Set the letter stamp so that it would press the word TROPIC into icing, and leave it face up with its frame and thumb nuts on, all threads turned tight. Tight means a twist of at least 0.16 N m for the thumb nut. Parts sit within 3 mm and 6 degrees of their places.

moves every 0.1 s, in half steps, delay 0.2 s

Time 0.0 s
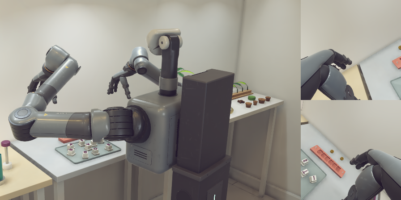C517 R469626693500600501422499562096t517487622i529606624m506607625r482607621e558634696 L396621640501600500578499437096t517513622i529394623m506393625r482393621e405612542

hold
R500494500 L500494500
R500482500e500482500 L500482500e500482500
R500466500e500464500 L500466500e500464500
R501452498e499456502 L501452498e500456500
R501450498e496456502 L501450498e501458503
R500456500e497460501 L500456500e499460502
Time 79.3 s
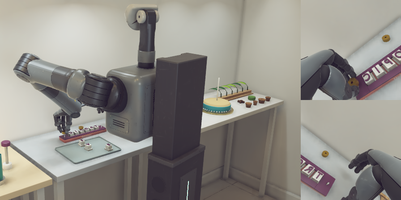C517 R448664732500600500431500573075t516501624i528592625m506592625r487540567e556606715 L404676688500600500569500427017t517471623i525437625m506437625r486458556e393579598

L498506499
hold
L503500499
L504500500
L502502501
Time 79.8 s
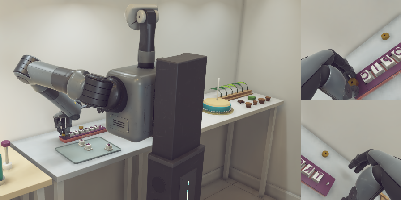C517 R448664732500600500431500573075t516501624i528592625m506592625r487540567e556606715 L404678688500600500569500427017t517471623i525437625m506437625r486458556e393581598

L498506499e502498504
L498508499
L500508500
L500506500
hold
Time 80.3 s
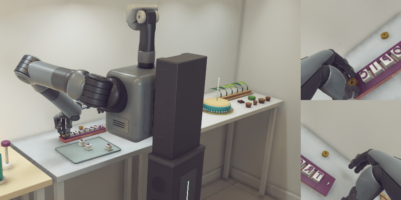C517 R448664732500600500431500573075t516501624i528592625m506592625r487540567e556606715 L404679688500600500569500427017t517471623i525437625m506437625r486458556e393581599

hold
R478502501500518500500t500501500i500499500m500499500 Lt501491498m500503499
R455506501500538500500t500507500i499493500m500493500 L500500500t500496499i500503499m500502499
R430506499500560500500t500512500i499488500m500488500 Lt500501500i500499500m500499500
R414506499503576499500t500508500i500495500m500493500 Lt500501500
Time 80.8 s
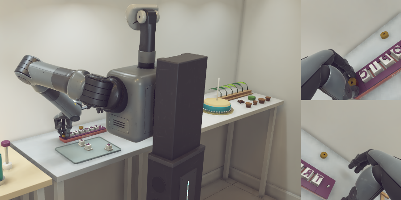C517 R445664732500600500438500579074t516501624i528591625m506592625r487540567e554609715 L404680688500600500569500427017t517471623i525437625m506437625r486458556e393581599

R403506497503582499500t501505500i500498500r500500499 Lt500502500i500498500m500498500
R404508495503584499500t501500500i500498500m500498500r500500501e330540471 L500498500t500502500i500498500m500498500
R416524491503576499500i500499500m500499500r500500501e349524459 Lt500504500i500496500m500496500
R435542491503562499500t500508500i500495500m500495500r500500499e379518452 L500492500t500509500i501490500m500491500r500501504
R462550498502538501500t499502500i500498500m500498500r500500499 L501470498t500507500m500491500r500502506
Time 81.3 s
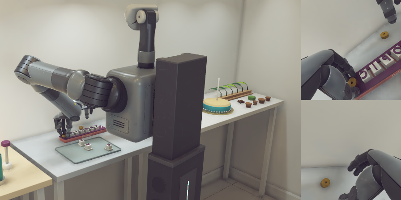C517 R425667732500600499498501600056t517511624i527583625m506583625r487540566e516626713 L404680688500600500569500427022t516474624i525435625m506435625r486458556e393581599

R481544505502514501500t500504500i500497500m500497500 L496446495r500502508
R495526504t500499500i500501500m500501500r500500501 L473434472e490448456
R500508500i500501500 L447434449r500500504e484444431
Ri500501500m500501500 L441456443e483462428
L450480451r500500502e488480443
